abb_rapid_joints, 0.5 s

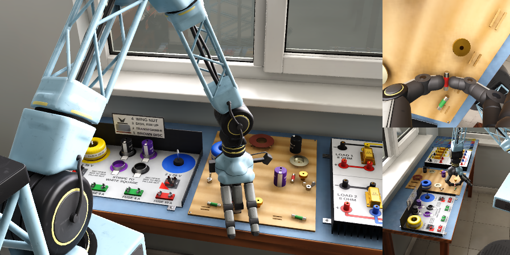R joints -6 43 -20 123 40 21 96, 580 -108 3, 0 -1 -100, -81 -59 0, 6, tips 0 -15 157, 30 125 157, 0 14 160, -30 125 157. Torso joints 505. Base. Camera -294 -512 841, 73 44 -52, 49 -87 -4
MoveAbsJ [-5.9,42.8,-20.5,122.9,40.4,20.7,95.9], vmax, fine, tool0;
g_MoveTo 6.1;
Set_thumb [0.0,-15.3,157.4];
Set_index [30.3,124.9,156.7];
Set_middle [0.0,14.2,159.7];
Set_ring [-30.3,124.9,156.8];
Set_torso [505.2];
Set_base [0.0,0.0,0.0];

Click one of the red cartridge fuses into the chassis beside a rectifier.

MoveAbsJ [-5.8,43.0,-20.4,122.9,40.5,20.6,95.7], vmax, fine, tool0;
g_MoveTo 0.0;
Set_thumb [0.0,-13.7,156.8];
Set_index [30.3,117.7,162.9];
Set_middle [0.0,9.7,157.7];
Set_ring [-30.3,118.8,162.4];
Set_base [-0.1,0.0,0.0];
